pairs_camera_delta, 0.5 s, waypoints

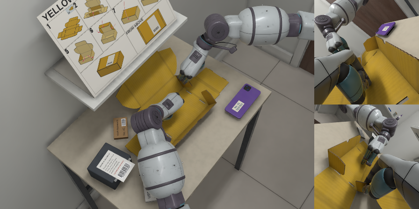R 115 -102 1551, -19 40 90, -63 65 -43, 0, tips 21 49 153, 25 67 155, 9 56 78. L 54 19 1535, -2 15 99, -68 73 -12, 0, tips 29 -55 100, 28 -50 149, 8 -54 93. Base. Camera 1338, -5 -53 -85

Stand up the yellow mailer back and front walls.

R: position x=+2 y=-13 z=-19 rotation rx=-0.2 ry=+0.4 rz=+0.3 thumb thumb_x=+0 thumb_y=-4 thumb_z=+0 index index_x=-1 index_y=+4 index_z=+0 middle middle_x=+0 middle_y=+0 middle_z=+0 | L: position x=-4 y=+9 z=+15 rotation rx=-0.5 ry=-0.1 rz=+0.0 thumb thumb_x=+0 thumb_y=+0 thumb_z=+0 index index_x=+1 index_y=+6 index_z=-3 middle middle_x=+0 middle_y=+0 middle_z=+0 | base forward=+0 left=+0 turn_left=+0.0
